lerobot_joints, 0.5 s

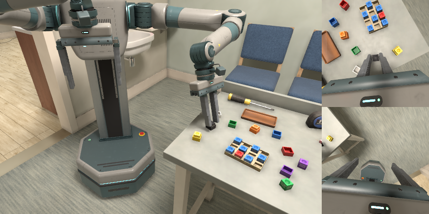R joints 104 11 -86 85 -77 97 -104, 602 29 228, 0 0 -100, 0 -100 0, 128. L joints 89 66 -98 114 66 -77 77, 606 429 33, 31 15 -94, 43 -90 0, 31. Torso joints 642. Camera 1201 121 498, -83 15 -53, 18 98 0
{"right_j1.pos": 103.6, "right_j2.pos": 10.8, "right_j3.pos": -86.2, "right_j4.pos": 85.3, "right_j5.pos": -77.2, "right_j6.pos": 97.3, "right_j7.pos": -104.2, "right_grip.pos": 100, "left_j1.pos": 89.0, "left_j2.pos": 65.6, "left_j3.pos": -98.1, "left_j4.pos": 113.7, "left_j5.pos": 65.8, "left_j6.pos": -76.8, "left_j7.pos": 77.5, "left_grip.pos": 24, "t1.pos": 641.8}

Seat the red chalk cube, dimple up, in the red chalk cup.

{"right_j1.pos": 103.6, "right_j2.pos": 10.8, "right_j3.pos": -86.2, "right_j4.pos": 85.4, "right_j5.pos": -77.2, "right_j6.pos": 97.3, "right_j7.pos": -104.2, "right_grip.pos": 100, "left_j1.pos": 90.4, "left_j2.pos": 66.0, "left_j3.pos": -97.1, "left_j4.pos": 114.0, "left_j5.pos": 66.7, "left_j6.pos": -77.3, "left_j7.pos": 74.8, "left_grip.pos": 23, "t1.pos": 641.8}
